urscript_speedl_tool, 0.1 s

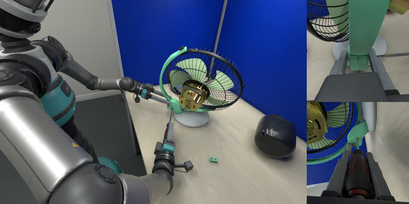R 57 445 424, 20 4 98, -26 97 1, 30. L 65 417 599, 92 35 -16, -17 0 -98, 38. Camera 507, -2 58 81, 100 3 0

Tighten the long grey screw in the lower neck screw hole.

speedl(in_tool([0.004, 0.000, -0.019, 0.04, -0.02, -1.05]), a=5) # right
rq_move(255) # right
speedl(in_tool([0.000, 0.000, 0.000, 0.00, 0.00, 0.00]), a=5) # left
rq_move(172) # left
